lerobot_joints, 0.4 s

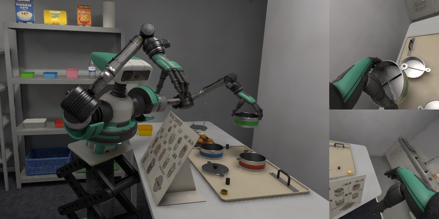R joints 130 37 -57 97 81 -115 55, 495 -136 1169, 0 0 -100, 100 0 0, 96, tips 15 -12 123, 21 106 124, 4 106 125, -13 107 122, -28 104 102. L joints 84 77 -37 91 74 -84 15, 573 479 983, 1 0 -100, -99 -12 -1, 96, tips 16 25 117, 21 -115 119, 4 -114 122, -13 -111 120, -28 -104 102. Torso joints 126. Base. Camera 1007 -921 1312, -55 81 -21, 82 57 3
{"right_j1.pos": 129.8, "right_j2.pos": 37.5, "right_j3.pos": -57.2, "right_j4.pos": 97.4, "right_j5.pos": 81.1, "right_j6.pos": -114.9, "right_j7.pos": 54.8, "right_grip.pos": 100, "right_thumb_x.pos": 14.9, "right_thumb_y.pos": -12.0, "right_thumb_z.pos": 123.1, "right_index_x.pos": 21.1, "right_index_y.pos": 105.6, "right_index_z.pos": 124.2, "right_middle_x.pos": 3.9, "right_middle_y.pos": 106.3, "right_middle_z.pos": 125.3, "right_ring_x.pos": -12.5, "right_ring_y.pos": 106.7, "right_ring_z.pos": 121.6, "right_little_x.pos": -28.1, "right_little_y.pos": 104.4, "right_little_z.pos": 102.2, "left_j1.pos": 83.5, "left_j2.pos": 76.6, "left_j3.pos": -37.1, "left_j4.pos": 90.6, "left_j5.pos": 73.9, "left_j6.pos": -84.0, "left_j7.pos": 14.8, "left_grip.pos": 100, "left_thumb_x.pos": 16.4, "left_thumb_y.pos": 24.8, "left_thumb_z.pos": 116.8, "left_index_x.pos": 21.4, "left_index_y.pos": -115.2, "left_index_z.pos": 119.1, "left_middle_x.pos": 4.0, "left_middle_y.pos": -114.1, "left_middle_z.pos": 121.8, "left_ring_x.pos": -12.6, "left_ring_y.pos": -111.0, "left_ring_z.pos": 119.8, "left_little_x.pos": -28.2, "left_little_y.pos": -104.4, "left_little_z.pos": 101.7, "t1.pos": 125.6, "forward.pos": 0.0, "left.pos": 0.0, "turn_left.pos": 0.0}

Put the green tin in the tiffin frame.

{"right_j1.pos": 129.8, "right_j2.pos": 37.5, "right_j3.pos": -57.3, "right_j4.pos": 97.4, "right_j5.pos": 81.1, "right_j6.pos": -115.0, "right_j7.pos": 54.8, "right_grip.pos": 100, "right_thumb_x.pos": 14.9, "right_thumb_y.pos": -12.0, "right_thumb_z.pos": 123.1, "right_index_x.pos": 21.1, "right_index_y.pos": 105.6, "right_index_z.pos": 124.3, "right_middle_x.pos": 3.9, "right_middle_y.pos": 106.3, "right_middle_z.pos": 125.3, "right_ring_x.pos": -12.6, "right_ring_y.pos": 106.7, "right_ring_z.pos": 121.6, "right_little_x.pos": -28.2, "right_little_y.pos": 104.3, "right_little_z.pos": 102.2, "left_j1.pos": 85.6, "left_j2.pos": 83.9, "left_j3.pos": -33.7, "left_j4.pos": 87.0, "left_j5.pos": 69.5, "left_j6.pos": -90.8, "left_j7.pos": 21.6, "left_grip.pos": 100, "left_thumb_x.pos": 11.4, "left_thumb_y.pos": 11.5, "left_thumb_z.pos": 120.9, "left_index_x.pos": 20.4, "left_index_y.pos": -95.9, "left_index_z.pos": 125.4, "left_middle_x.pos": 4.9, "left_middle_y.pos": -99.3, "left_middle_z.pos": 124.6, "left_ring_x.pos": -10.6, "left_ring_y.pos": -100.1, "left_ring_z.pos": 122.7, "left_little_x.pos": -28.1, "left_little_y.pos": -104.3, "left_little_z.pos": 101.7, "t1.pos": 125.7, "forward.pos": 0.1, "left.pos": 0.0, "turn_left.pos": 0.0}
